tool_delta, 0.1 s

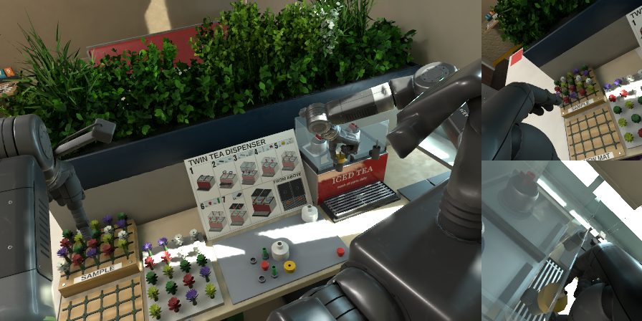R 263 653 905, 3 100 1, 91 -3 42, 17, tips 14 24 124, 16 67 125, 6 45 70, -10 42 62, -22 41 56. L -328 357 410, 0 100 0, 51 0 -86, 96, tips 15 12 123, 21 -106 124, 4 -106 125, -13 -107 122, -28 -104 102. Base. Camera 1670, -7 56 82, 99 13 0

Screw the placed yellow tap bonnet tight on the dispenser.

R502501499500500500504t506496500i498506500m500500499r500500499l500500500 L500500500500500500500 B500500500
